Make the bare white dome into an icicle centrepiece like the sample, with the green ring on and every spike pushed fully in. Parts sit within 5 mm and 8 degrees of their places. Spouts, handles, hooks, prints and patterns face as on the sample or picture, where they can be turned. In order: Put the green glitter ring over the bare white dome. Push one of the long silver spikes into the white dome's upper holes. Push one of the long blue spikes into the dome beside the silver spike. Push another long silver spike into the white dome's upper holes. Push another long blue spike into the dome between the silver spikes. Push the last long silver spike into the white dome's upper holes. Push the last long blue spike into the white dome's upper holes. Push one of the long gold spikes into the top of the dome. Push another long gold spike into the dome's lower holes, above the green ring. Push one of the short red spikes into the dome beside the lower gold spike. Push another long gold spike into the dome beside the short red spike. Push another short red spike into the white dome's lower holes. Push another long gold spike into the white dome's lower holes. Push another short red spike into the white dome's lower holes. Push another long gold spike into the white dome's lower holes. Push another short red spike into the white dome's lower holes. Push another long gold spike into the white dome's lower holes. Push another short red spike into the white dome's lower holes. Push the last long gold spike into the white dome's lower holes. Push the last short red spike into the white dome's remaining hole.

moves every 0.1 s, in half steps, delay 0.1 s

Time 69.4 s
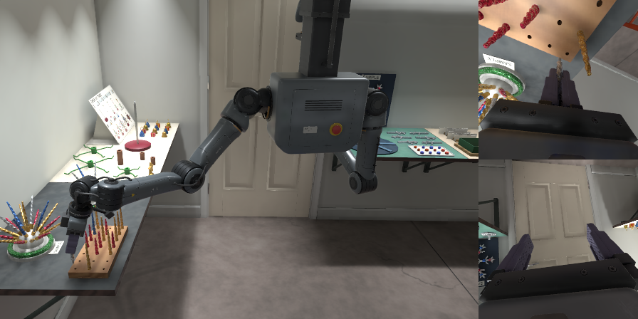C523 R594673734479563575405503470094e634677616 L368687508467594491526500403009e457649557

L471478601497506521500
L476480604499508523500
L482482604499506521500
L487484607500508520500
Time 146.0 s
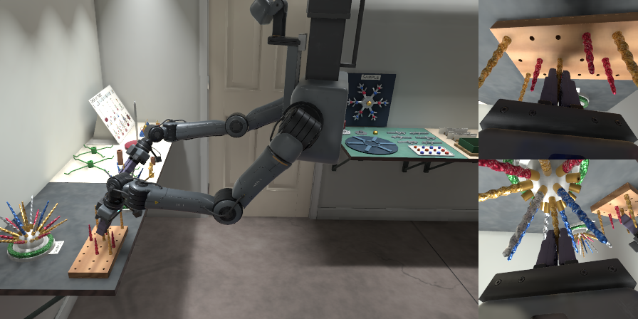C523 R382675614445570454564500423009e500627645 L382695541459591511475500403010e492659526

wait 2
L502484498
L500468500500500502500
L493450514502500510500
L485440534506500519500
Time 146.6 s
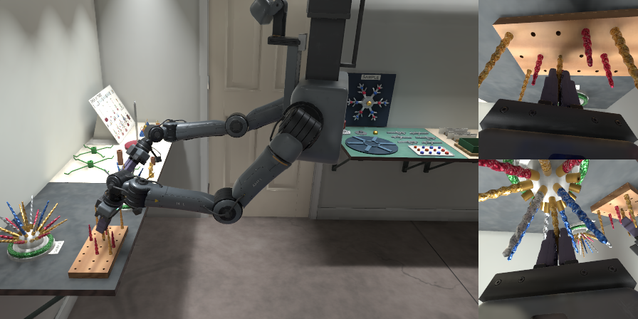C523 R382675614444570454564501423009e500627645 L382691541458590511475500403010e492659528

L485444561508498527500
L490458584509498531500
L501472598511498532500
L514482599511498532500
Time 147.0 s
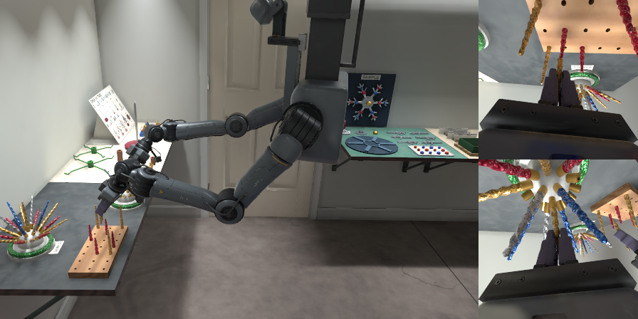C523 R382675614445570454564500423009e500627645 L379679557440579516476502403010e497662528

L530494596511500530500
L539500592513502530500
L548506588513502530500
L554510584513502530500
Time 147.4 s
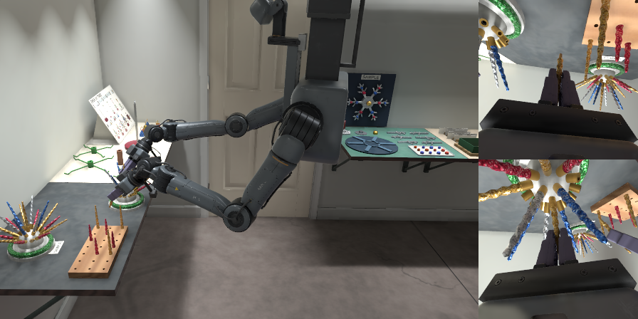C523 R382675614445570454564501423009e500627645 L386678578424561523476505403010e506668523

L557512580515502531500
L557514573516502533500
L556516565516502533500
L552514558515502531500
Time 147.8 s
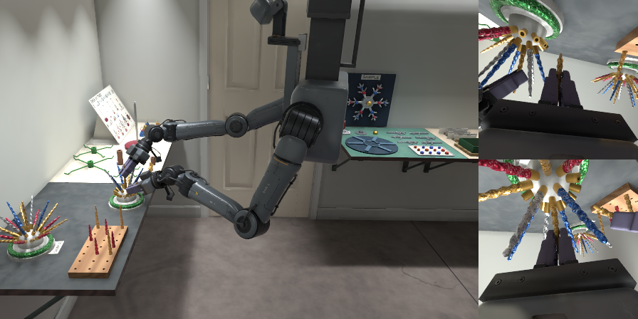C523 R382675614444570454564501423009e500627645 L398681595413538530472510405010e516672521

L541514548512502528500
L533514536512502526500
L518510525511502520500
L507508513507500511500
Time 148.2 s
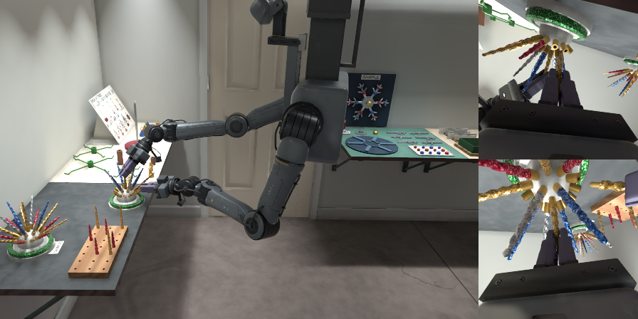C523 R382675614444569454564501423009e500627645 L407683605407516534468514406010e522674525

L501502506501500506500
L500502502
hold
hold
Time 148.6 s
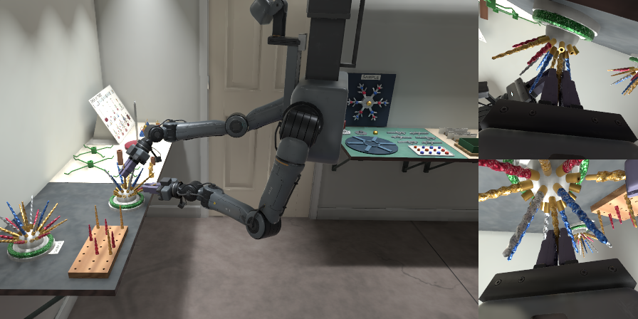C523 R382675614444569454564501423009e500627645 L407684606407512534468514406010e522674526

R505504495 L494506499
L488510501
L488510503
R505506495 L492510502
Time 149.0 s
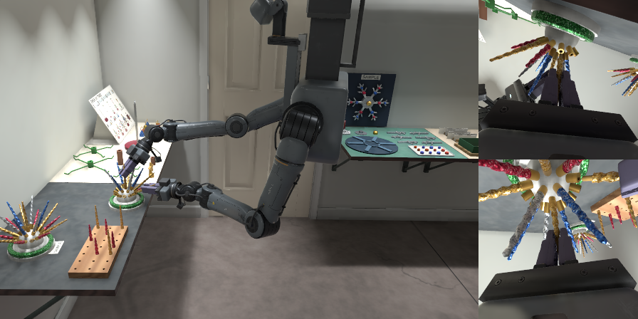C523 R382675614444569454564501423009e500628645 L405685607407512534468514406010e520673527

R505508495500498498500 L494508501500500498500
R505510495 L494508501
R507516496 L489512505
R509520496499500496500 L485516505
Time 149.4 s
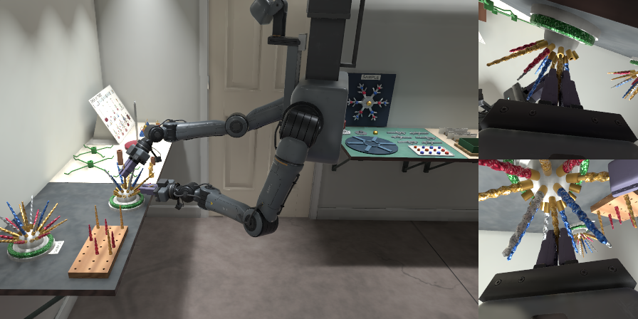C523 R382675614444570454564501423009e500628645 L403687608407512534468514406010e519673529

R511520495 L489516505500500498500
L492512502
R513520493 L496510501
R513522493499498494500
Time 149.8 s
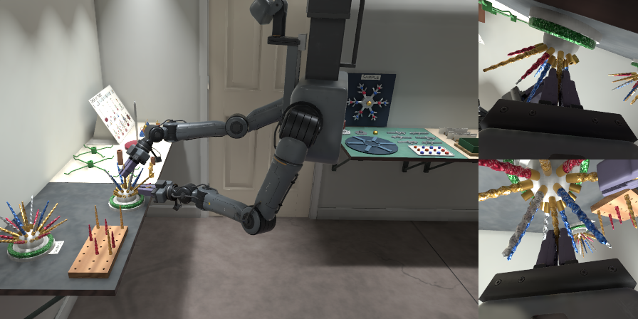C523 R382675614444569455564502423009e501629645 L401688609407512534468515407010e518672530

hold
hold
R509514494 L498506498500500498513
R505508495497500497500 L500502498
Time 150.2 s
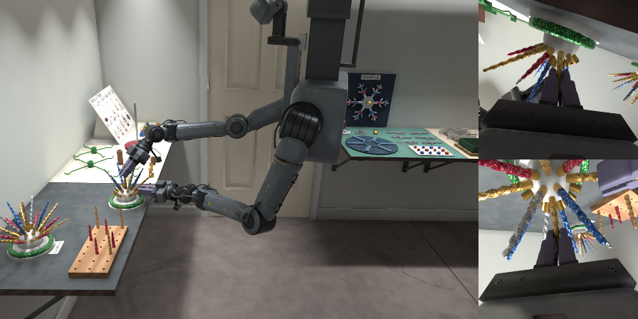C523 R382675614444569454564501423009e500628645 L401688609407512534468515406010e518672530

R505506495
hold
hold
hold
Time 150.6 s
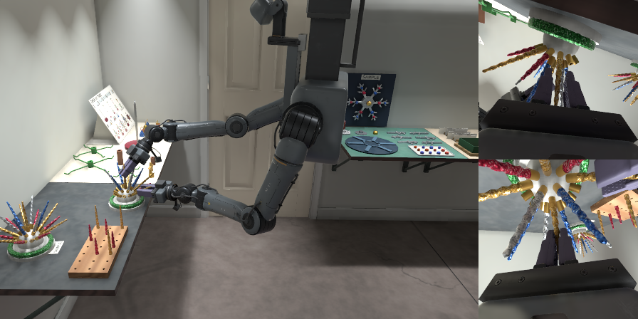C523 R382675614444569454564501423009e500628645 L401688609407513534468515406023e518672530

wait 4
L503502497
hold
hold
hold
L519500494
L536500486
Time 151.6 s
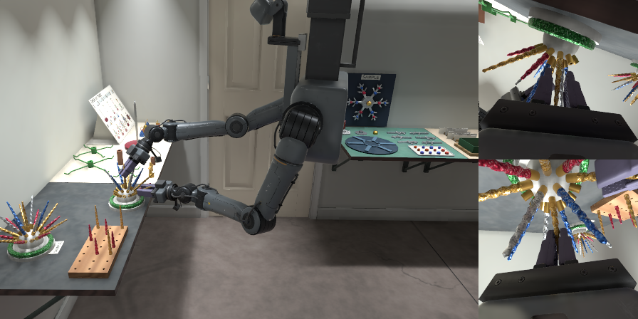C523 R382675614444569454564501423009e500628645 L401688608407513534468515406023e519673529

R505506495 L558500477500502500500
L571496468498504498500e544510439
L568488448496512493500
L552480429493518487500
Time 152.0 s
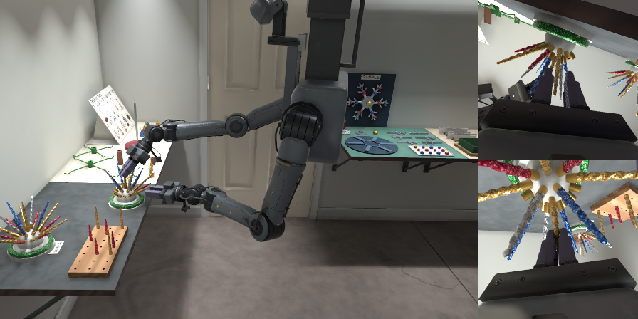C523 R382675614444569454564501423009e500628645 L414687603408515536466514407023e528675516

L528474416490522484500
L507470410492524481500
L485468405491520479500
L472470404489516480500
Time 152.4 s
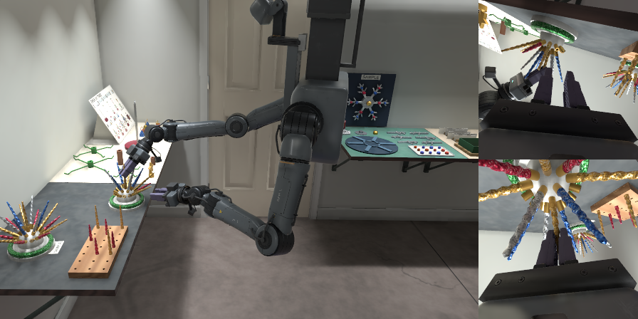C523 R382675614444569454564501423009e500628645 L419681584418528549453514413023e526667489

L463472408489512480500
L457476407489508478500
L453478408487504476500
L450482407486502474500e438438461
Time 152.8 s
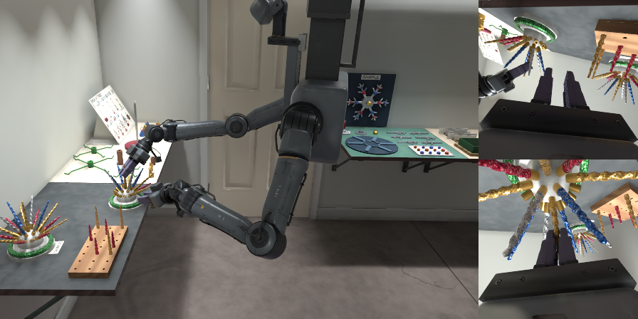C523 R382675614444569454564501423009e500628645 L410675565427545552448514415023e515654475

L451488409484498473500e435440474
L448494407481494471500
L450500415481490471500
L454508420481488469500
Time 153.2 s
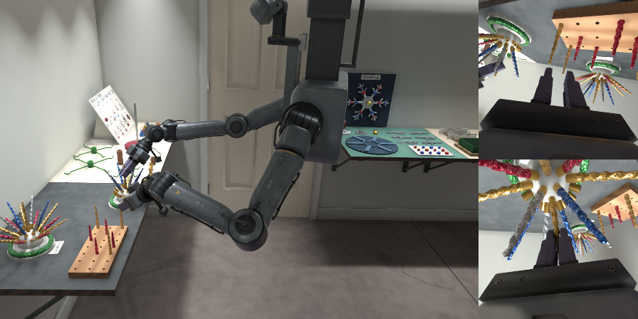C523 R382675614444569454564501423009e500628645 L398673545437564543454513412023e501642472

L458516430481488469500
L461522437481488471500
L467530446479488472500
L473538453479488472500
